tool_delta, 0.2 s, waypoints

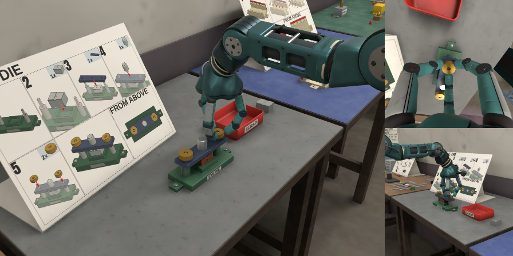R 57 468 769, 0 100 0, 55 0 -83, 27, tips 0 -22 150, 18 11 151, -20 11 151. Base. Camera 549, 0 52 86, 100 0 0

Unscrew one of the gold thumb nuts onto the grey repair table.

R499501498499500535504t500497500i503502500m499501499 B500500500
